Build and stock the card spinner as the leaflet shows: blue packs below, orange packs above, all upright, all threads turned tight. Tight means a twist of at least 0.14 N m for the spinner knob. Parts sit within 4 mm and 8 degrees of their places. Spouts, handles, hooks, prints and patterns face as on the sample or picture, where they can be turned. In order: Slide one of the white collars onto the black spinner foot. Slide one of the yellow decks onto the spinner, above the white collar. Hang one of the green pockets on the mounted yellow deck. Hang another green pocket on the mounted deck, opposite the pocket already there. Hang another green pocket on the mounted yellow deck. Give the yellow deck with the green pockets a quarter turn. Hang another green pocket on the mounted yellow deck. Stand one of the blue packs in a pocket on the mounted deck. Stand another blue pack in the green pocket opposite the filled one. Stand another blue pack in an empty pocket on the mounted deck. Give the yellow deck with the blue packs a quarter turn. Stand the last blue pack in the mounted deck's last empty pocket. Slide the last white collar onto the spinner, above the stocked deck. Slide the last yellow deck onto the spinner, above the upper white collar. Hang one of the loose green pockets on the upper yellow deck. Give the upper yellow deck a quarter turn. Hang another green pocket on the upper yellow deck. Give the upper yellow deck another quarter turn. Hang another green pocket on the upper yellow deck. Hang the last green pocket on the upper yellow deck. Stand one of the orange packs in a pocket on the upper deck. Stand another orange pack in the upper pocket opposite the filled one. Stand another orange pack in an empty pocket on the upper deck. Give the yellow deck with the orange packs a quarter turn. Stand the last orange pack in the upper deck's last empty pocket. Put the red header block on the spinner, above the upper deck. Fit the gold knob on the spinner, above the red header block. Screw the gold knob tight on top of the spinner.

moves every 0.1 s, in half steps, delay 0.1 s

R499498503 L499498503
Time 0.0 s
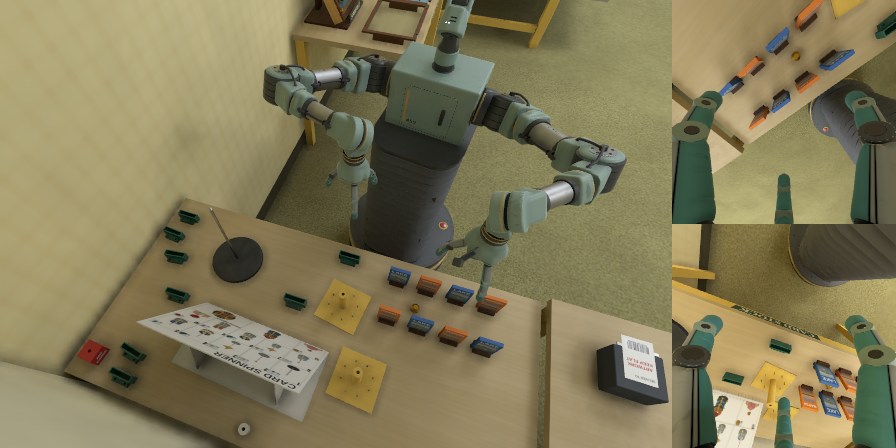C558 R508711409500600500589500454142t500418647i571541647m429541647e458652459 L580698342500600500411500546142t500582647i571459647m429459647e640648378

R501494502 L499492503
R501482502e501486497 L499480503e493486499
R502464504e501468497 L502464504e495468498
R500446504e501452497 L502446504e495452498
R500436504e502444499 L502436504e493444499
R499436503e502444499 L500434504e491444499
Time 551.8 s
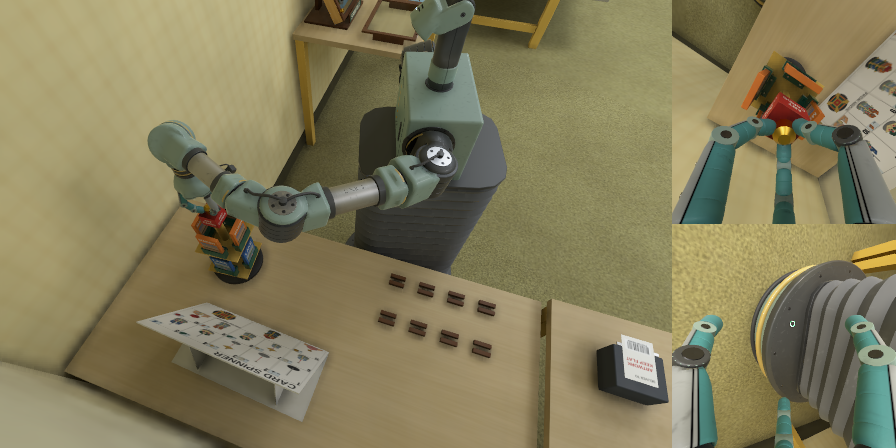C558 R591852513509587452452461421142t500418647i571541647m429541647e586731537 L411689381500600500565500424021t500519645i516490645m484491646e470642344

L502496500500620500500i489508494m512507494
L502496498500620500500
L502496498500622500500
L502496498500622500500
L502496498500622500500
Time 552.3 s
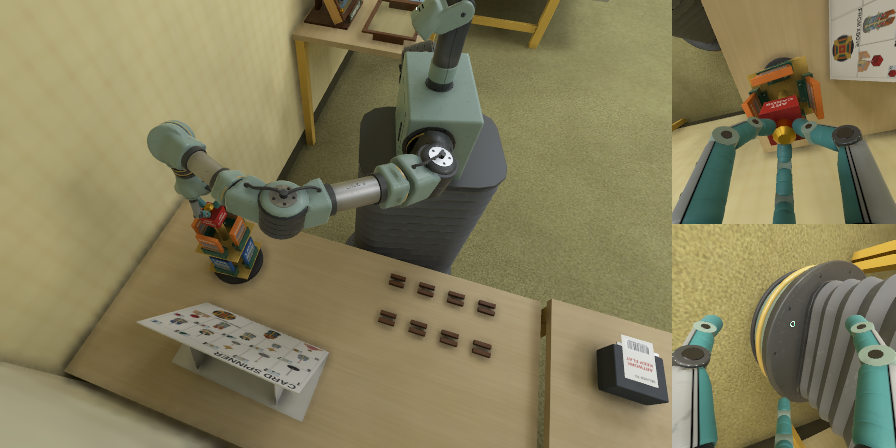C558 R591852513509587452452461421142t500418647i571541647m429541647e586731537 L411689381500600500477500403021t500520645i516490645m484491646e471638344

L502496498500622502500t500490495i488509493m514507493
L502496500500622502500t500489495i487510492m515508492
L502496498500622502500t500488494i486511491m516509491
L502496500498622500500t500487494i484512490m517510490
L502496500498622500500
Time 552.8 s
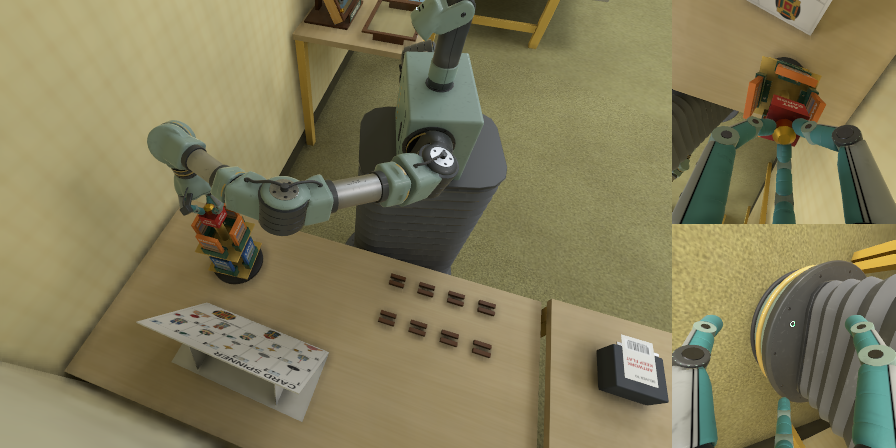C558 R591852513509587452452461421142t500418647i571541647m429541647e586731537 L411689381500600500411500455021t500519645i516490645m484491645e472636344

L500496500500620500500i484511491
L502496500500620500500
L502494500500622502500
L502496500500622502500
L502496500500618500500
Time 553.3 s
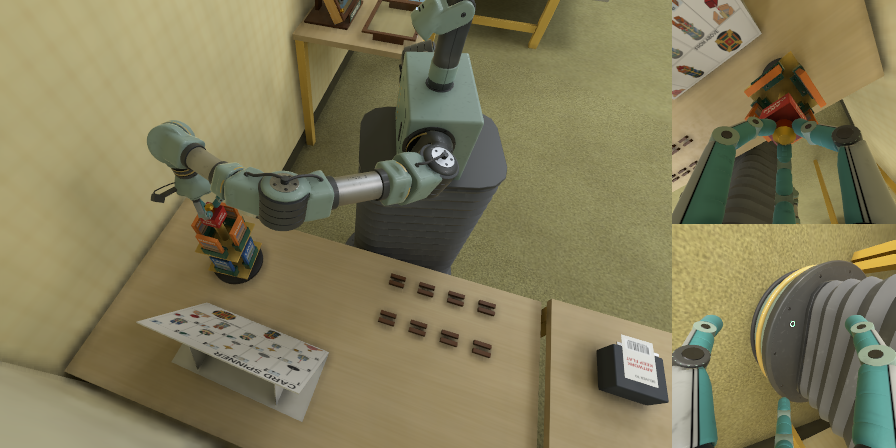C558 R591852513509587452452461421142t500418647i571541647m429541647e586731537 L411689381500600500412500547021t500519645i516490645m484491645e472633345

L502496500500602500500
L502494500500582500500
L502496500500568500500
L502496500500564500500
L502496502500564500500i485512491
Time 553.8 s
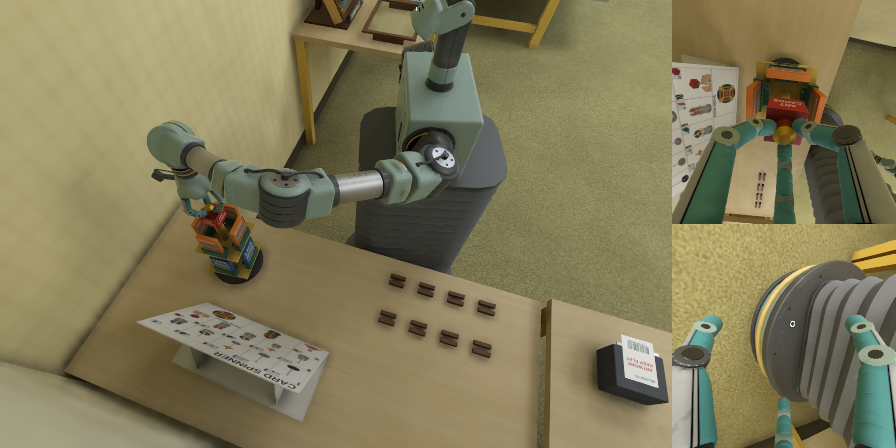C558 R591852513509587452452461421142t500418647i571541647m429541647e586731537 L411689381500600500473500596021t500519645i515490645m484492645e472631346

L502494502500562500500
L502494502500562500500
L502496500500562500500
L502496500500564500500
L502494502500564500500
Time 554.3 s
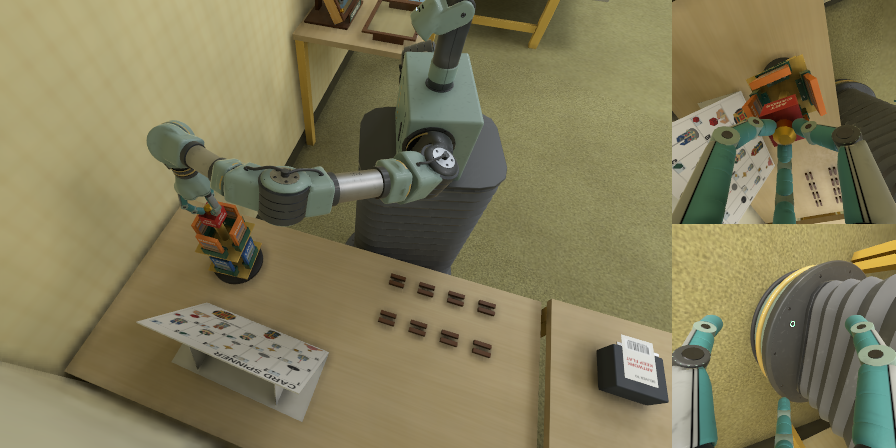C558 R591852513509587452452461421142t500418647i571541647m429541647e586731537 L411689381500600499523500597021t500519645i515491645m484492645e472630346

L502494502502562500500
L504494500502562500500t500486493i486513491m518508490
L504494500500562500500
L504494500500562500500
L504496500500548500500i488515491m520506490
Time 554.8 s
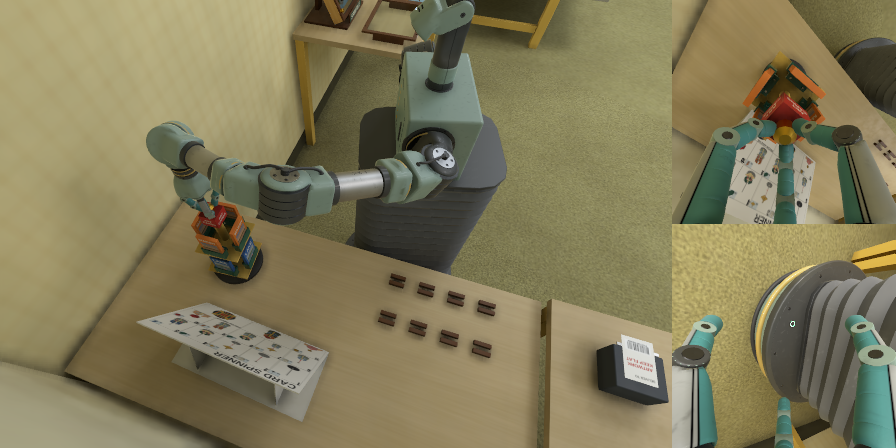C558 R591852513509587452452461421142t500418647i571541647m429541647e586731537 L411689381500600500566500575021t500519645i514489645m482493645e473629347

L504496500500534500500
L504496500500498500500i490517491m521504490
hold
hold
hold
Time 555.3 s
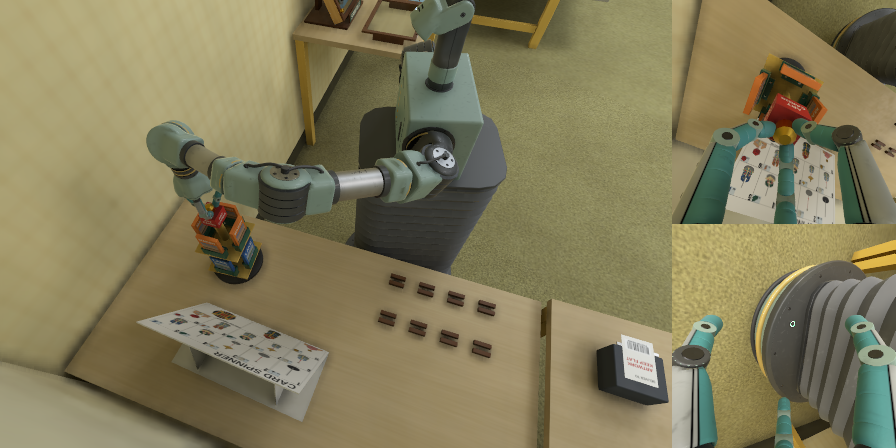C558 R591852513509587452452461421142t500418647i571541647m429541647e586731537 L411689381500600500574500567021t500519645i514489645m483493645e473629347

L502496500i490518491m521504490
Lt500487494i488514492m517506492
Lt500494498i495507497m509501497
Lt500501500i500499500m500499500
Lt500502500i502499500m499499500
Lt500503500i503499500m498499500
Lt500503500i503499500m497498500
Lt500504500i506498500m495496500
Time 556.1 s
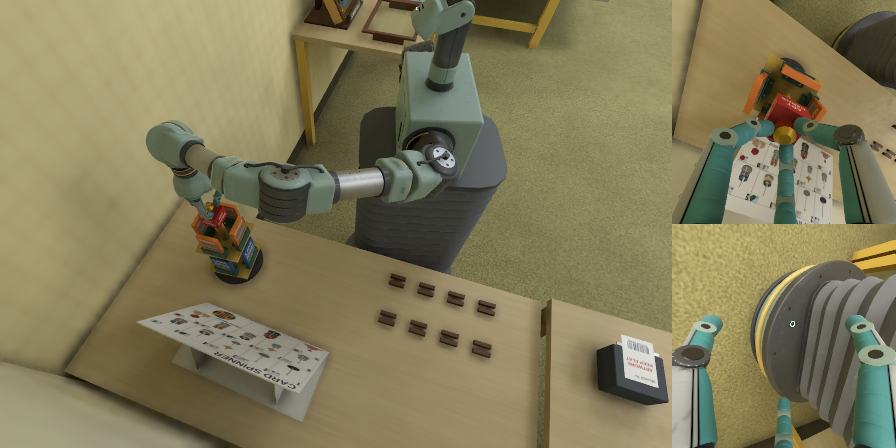C558 R591852513509587452452461421142t500418647i571541647m429541647e586731537 L411689381500600500574500567026t500522646i516487646m480492646e473629347

Lt500504500i506499500m496495500
Li505499501
Lt500502501i503500501
Li502500501
hold
hold
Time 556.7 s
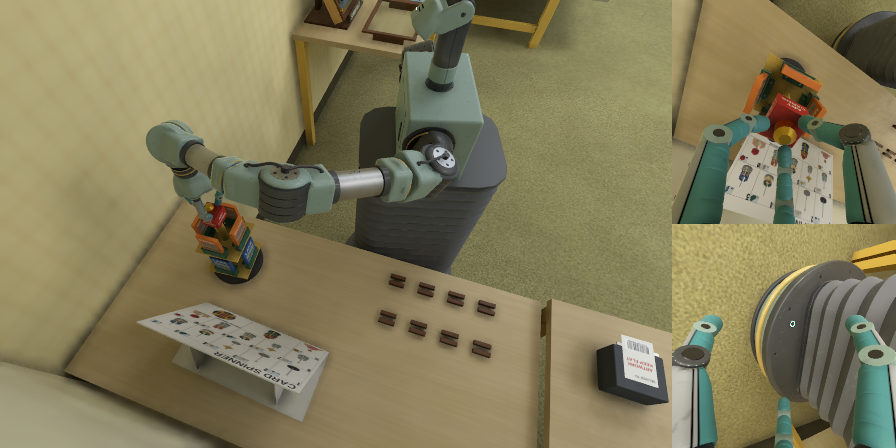C558 R591852513509587452452461421142t500418647i571541647m429541647e586731537 L411689381500600500575500567039t500528647i523486647m476487646e473629347

hold
L504478498t500506500i505497500m495497501
L504456498t500514500i513493500m488492501
L508430500t500521500i519489500m482489500
L520420498t500519500i518490500m483490500
L552434497
L584456495
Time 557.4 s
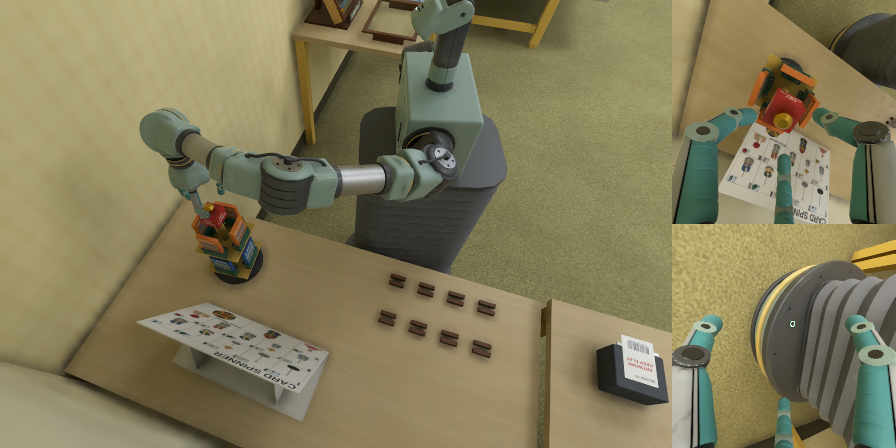C558 R591852513509587452452461421142t500418647i571541647m429541647e586731537 L413677381500600500574500567082t500550647i542476647m458476647e476621346

L608480494
L614490492
L606496494
L592498496
L572498497
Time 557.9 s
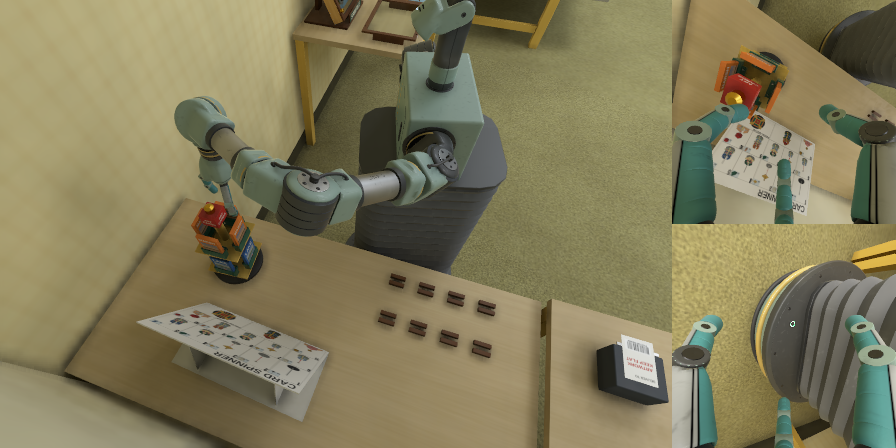C558 R591852513509587452452461421142t500418647i571541647m429541647e586731537 L436673380500600500575501567089t500553647i546474647m455474647e488618330

L554498497
L532498499
hold
hold
L502498500
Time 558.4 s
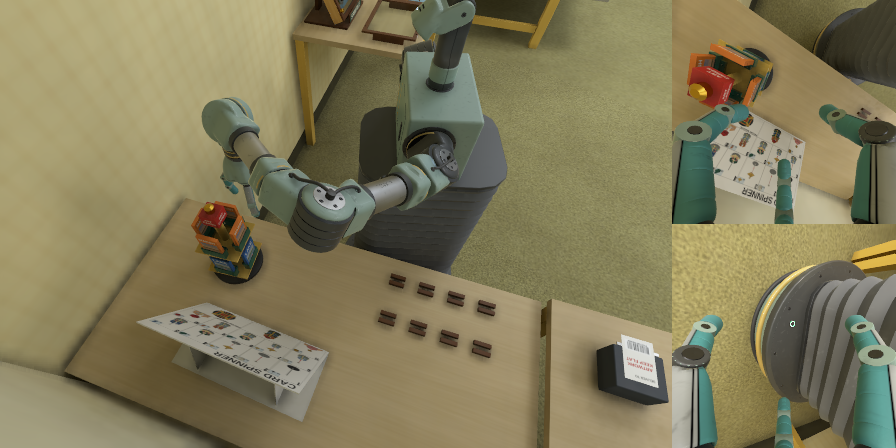C558 R591852513509587452452461421142t500418647i571541647m429541647e586731537 L445673379500600500575500567089t500553647i546474647m455474647e491619326

hold
hold
hold
hold
hold
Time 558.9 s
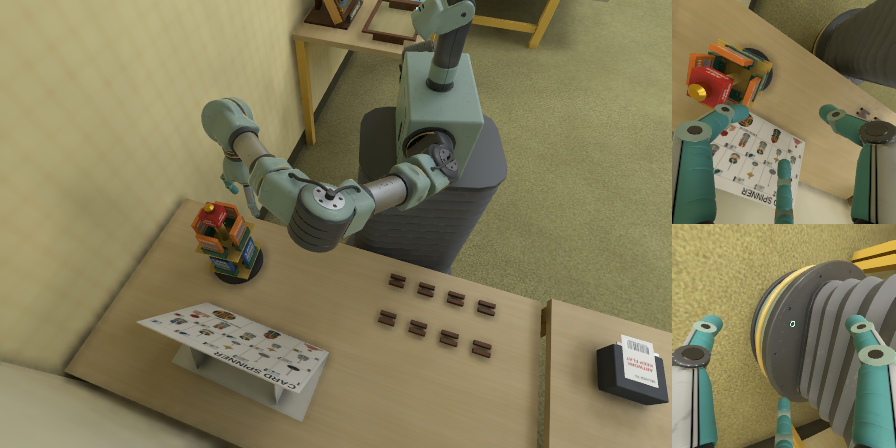C558 R591852513509587452452461421142t500418647i571541647m429541647e586731537 L445673379500600500574500567089t500553647i546474647m455474647e491619326

hold
hold
hold
hold
hold
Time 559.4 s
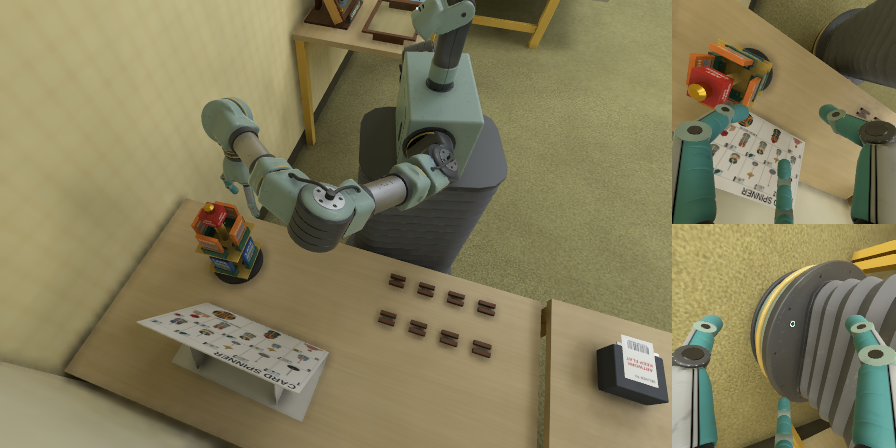C558 R591852513509587452452461421142t500418647i571541647m429541647e586731537 L445673379500600500575500567089t500553647i546474647m455474647e491619326

done
